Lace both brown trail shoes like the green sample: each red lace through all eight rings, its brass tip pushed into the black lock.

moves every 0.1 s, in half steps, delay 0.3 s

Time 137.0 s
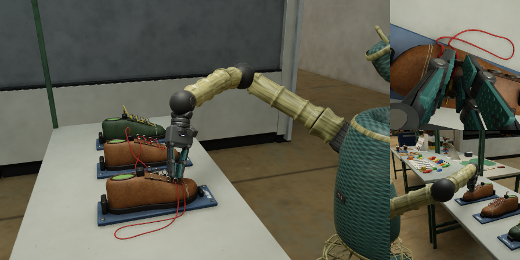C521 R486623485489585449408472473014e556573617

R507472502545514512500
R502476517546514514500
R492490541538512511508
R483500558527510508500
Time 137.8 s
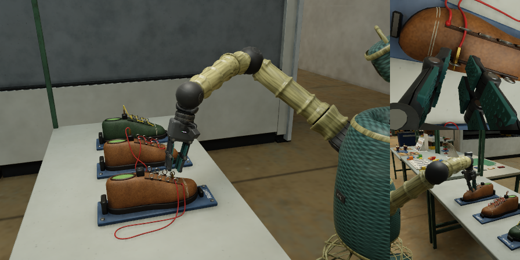C521 R484620495475596485408472474022e561554604

R497508500
R499504496501500501500
R500502500
hold
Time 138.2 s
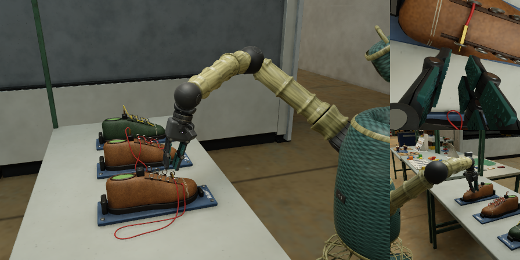C521 R482621500474596491408473473022e562553605

hold
R500498497
hold
hold
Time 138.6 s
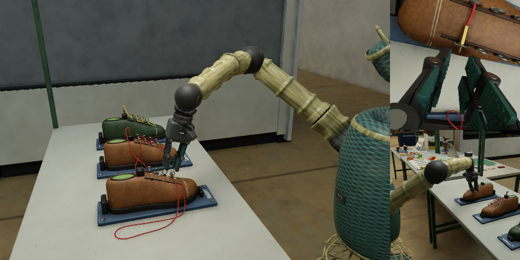C521 R482622500473596491408472473022e562553605

hold
R500498500
hold
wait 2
R500510500500500500492
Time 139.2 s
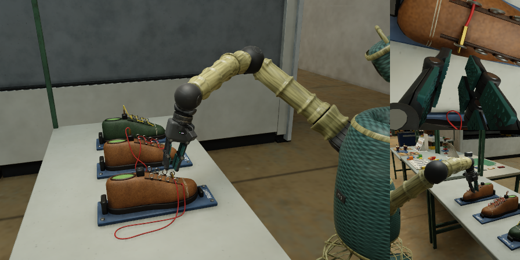C521 R482622500474596491408472473022e562553605

R501518499
R500516497
R499508496
R500504497
